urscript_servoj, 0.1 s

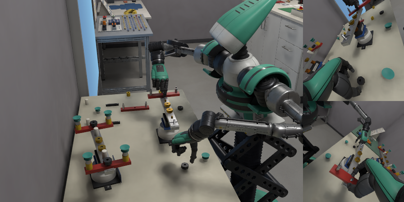R joints 91 66 -63 126 111 -71 -22, 387 -110 156, 1 2 -100, 13 99 2, 11, tips 16 28 124, 17 62 126, 7 45 63, -10 42 56, -22 41 51. L joints 74 91 -65 124 109 -56 -33, 417 261 58, 0 0 -100, -50 87 0, 31, tips 15 -15 125, 15 -78 126, 6 -43 74, -10 -40 66, -21 -39 60. Torso joints 197. Base. Camera 788 1196 786, -23 -87 -44, -96 27 -3
servoj([1.5927, 1.1471, -1.1074, 2.2009, 1.9435, -1.2445, -0.3911]) # right
rq_move(227) # right
set_thumb([0.016, 0.028, 0.124]) # right
set_index([0.017, 0.062, 0.126]) # right
set_middle([0.007, 0.045, 0.063]) # right
set_ring([-0.010, 0.042, 0.056]) # right
set_little([-0.022, 0.041, 0.051]) # right
servoj([1.2884, 1.5897, -1.1318, 2.1650, 1.9014, -0.9791, -0.5750]) # left
rq_move(173) # left
set_thumb([0.015, -0.015, 0.125]) # left
set_index([0.015, -0.078, 0.126]) # left
set_middle([0.006, -0.043, 0.074]) # left
set_ring([-0.010, -0.040, 0.066]) # left
set_little([-0.021, -0.039, 0.060]) # left
set_torso([0.197])
set_base([0.000, 0.000, 0.0000])

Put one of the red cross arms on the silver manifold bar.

servoj([1.5870, 1.1501, -1.1096, 2.2060, 1.9385, -1.2391, -0.3919]) # right
rq_move(255) # right
set_thumb([0.018, 0.055, 0.114]) # right
set_index([0.020, 0.036, 0.114]) # right
set_middle([0.007, 0.044, 0.064]) # right
set_ring([-0.011, 0.042, 0.056]) # right
set_little([-0.022, 0.042, 0.051]) # right
rq_move(174) # left
set_middle([0.006, -0.044, 0.074]) # left
set_base([0.000, 0.000, 0.0001])
